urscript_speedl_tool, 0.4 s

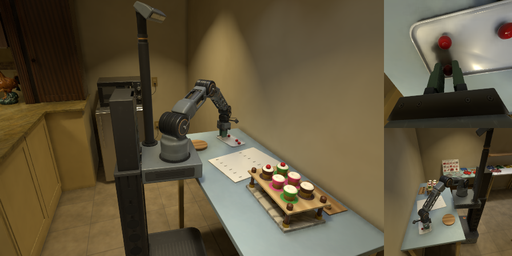R 230 631 1464, 0 100 0, 48 0 -88, 19. Base. Camera 1522, 0 37 93, 100 -1 0

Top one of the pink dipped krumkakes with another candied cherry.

speedl(in_tool([-0.024, 0.123, -0.158, 0.00, 0.00, 0.16]), a=5)
rq_move(209)
set_base([0.000, 0.000, 0.000])
